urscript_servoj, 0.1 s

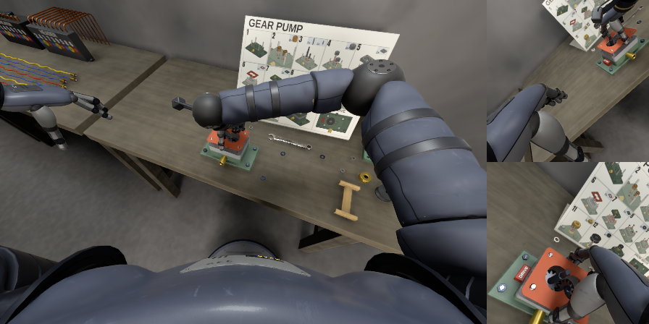R joints 91 3 -101 97 57 -95 117, 501 61 958, -1 2 -100, 93 -37 -2, 90, tips 15 -5 125, 24 100 125, 6 100 125, -10 41 62, -21 40 56. L joints 79 102 -66 121 105 -63 -10, 400 399 1093, 0 0 -100, -87 50 0, 96, tips 15 12 123, 21 -106 124, 4 -106 125, -13 -107 122, -28 -104 102. Torso joints 714. Base. Head 1 58. Camera 119 2 1410, 52 1 -85, 2 -100 0
servoj([1.5819, 0.0576, -1.7602, 1.6916, 0.9929, -1.6494, 2.0472]) # right
rq_move(16) # right
set_thumb([0.015, -0.005, 0.125]) # right
set_index([0.024, 0.100, 0.125]) # right
set_middle([0.006, 0.100, 0.125]) # right
set_ring([-0.010, 0.041, 0.062]) # right
set_little([-0.021, 0.040, 0.056]) # right
servoj([1.3808, 1.7735, -1.1580, 2.1076, 1.8333, -1.1059, -0.1812]) # left
rq_move(0) # left
set_thumb([0.015, 0.012, 0.123]) # left
set_index([0.021, -0.106, 0.124]) # left
set_middle([0.004, -0.106, 0.125]) # left
set_ring([-0.013, -0.107, 0.122]) # left
set_little([-0.028, -0.104, 0.102]) # left
set_torso([0.714])
set_base([0.000, 0.000, 0.0000])
set_head([0.0225, 1.0188])

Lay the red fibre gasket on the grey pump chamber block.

servoj([1.5799, 0.0592, -1.7618, 1.6921, 0.9907, -1.6482, 2.0469]) # right
rq_move(55) # right
set_thumb([0.015, -0.002, 0.125]) # right
set_index([0.023, 0.096, 0.126]) # right
set_middle([0.006, 0.101, 0.126]) # right
set_base([0.000, 0.000, -0.0004])
